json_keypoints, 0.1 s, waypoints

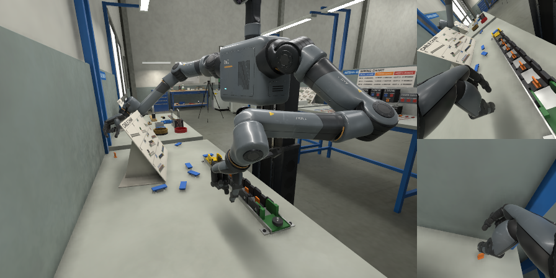R 591 -542 133, 19 41 -89, 94 -34 4, 15, tips 17 25 124, 25 68 125, 6 44 75, -13 41 67. L 348 254 86, 1 -4 -100, 0 100 -4, 12, tips 17 -26 123, 25 -66 125, 6 -44 75, -13 -40 67. Base. Camera 657 702 410, -47 -84 -27, -87 49 -3
{"right": {"points": [569.2, -590.9, 240.3, 575.0, -535.7, 132.5, 607.9, -547.8, 133.8], "thumb": [16.7, 24.5, 123.8], "index": [25.4, 68.3, 124.9], "middle": [5.6, 44.0, 74.8], "ring": [-13.1, 40.6, 67.0]}, "left": {"points": [347.8, 259.1, 206.3, 348.5, 270.0, 85.7, 348.4, 238.0, 87.1], "thumb": [17.1, -26.3, 123.1], "index": [25.2, -65.9, 124.9], "middle": [5.6, -43.7, 74.7], "ring": [-13.1, -40.4, 66.7]}, "base": [0.0, 0.0, 0.000]}

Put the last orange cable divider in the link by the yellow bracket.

{"right": {"points": [566.0, -601.3, 191.9, 573.4, -546.6, 84.0, 605.9, -558.0, 86.0], "thumb": [17.0, 24.7, 123.7], "index": [25.9, 68.4, 124.9], "middle": [5.6, 44.3, 75.0], "ring": [-13.2, 40.1, 66.7]}, "left": {"points": [348.5, 258.1, 206.8, 349.2, 269.5, 86.3, 349.1, 237.3, 87.6], "thumb": [17.2, -26.4, 123.1], "index": [25.0, -65.8, 124.9], "middle": [5.6, -43.3, 74.5], "ring": [-13.3, -39.9, 66.1]}, "base": [0.1, 0.0, 0.000]}
